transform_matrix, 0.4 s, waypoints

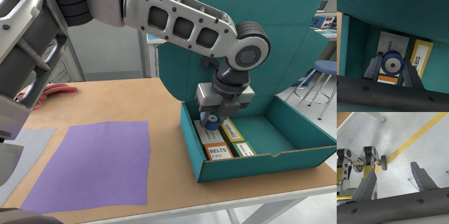R 260 -338 169, 0 1 -100, 14 -99 -1, 69. L 433 44 55, 17 11 -98, 53 -85 0, 39. Base. Head 24 39. Camera 118 35 323, 71 32 -63, 41 -91 0
right matrix: 0.990 0.138 -0.001 0.260 0.138 -0.990 0.009 -0.338 0.000 -0.009 -1.000 0.169; gripper: 0.069
left matrix: 0.834 0.525 0.168 0.433 0.514 -0.851 0.107 0.044 0.199 -0.002 -0.980 0.055; gripper: 0.039
base: 0.000 0.000 0.000
head: 0.419 0.679

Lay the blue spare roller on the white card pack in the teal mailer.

right matrix: 0.990 0.138 -0.002 0.259 0.138 -0.990 0.008 -0.339 -0.001 -0.009 -1.000 0.169
left matrix: 0.834 0.525 0.169 0.434 0.514 -0.851 0.108 0.045 0.201 -0.004 -0.980 0.038; gripper: 0.036
head: 0.416 0.679
